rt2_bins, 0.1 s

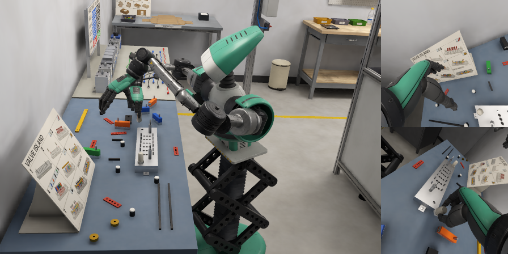R 371 -286 99, 0 1 -100, 32 95 1, 8, tips 15 30 124, 16 61 125, 6 45 63, -10 43 56, -22 41 51. L 569 54 302, 0 0 -100, -100 0 0, 96, tips 15 12 123, 21 -106 124, 4 -106 125, -13 -107 122, -28 -104 102. Base. Camera 925 1389 897, -40 -80 -44, -91 42 7

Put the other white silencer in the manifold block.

0 128 137 128 129 128 145 255 128 128 128 128 128 128 128 128 128 128 128 128 128 128 128 128 128 128 128 128 128 0 128 128 128 128 128 128 128 128 128 128 128 128 128 128 128 128 128 128
